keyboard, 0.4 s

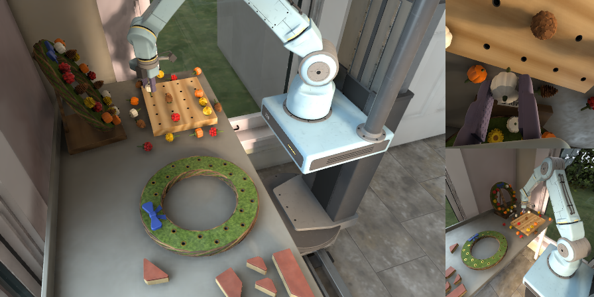R -241 631 959, 0 100 0, 79 0 -62, 28. Base. Camera 724, 0 69 72, 100 0 0

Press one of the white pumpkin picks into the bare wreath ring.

> d21 r12 s101 q7 x28
